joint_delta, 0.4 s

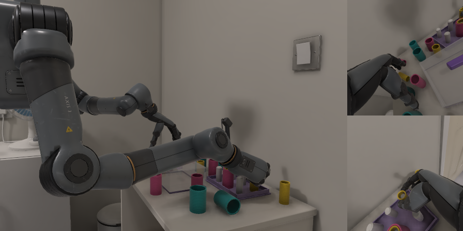R joints 0 20 -11 98 -2 -43 104, 630 -282 58, 61 54 -58, 53 -82 -20, 14, tips 16 24 124, 25 64 126, 6 45 64, -14 43 57. L joints 33 42 -62 121 12 -84 76, 502 56 97, 0 0 -100, -100 0 0, 96, tips 17 13 122, 29 -106 124, 6 -107 125, -18 -107 121. Torso joints 670. Camera 26 -845 319, 49 87 -10, 87 -49 1

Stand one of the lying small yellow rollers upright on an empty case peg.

R500507502519509484495514t500490499i501513499m500499506r500499505
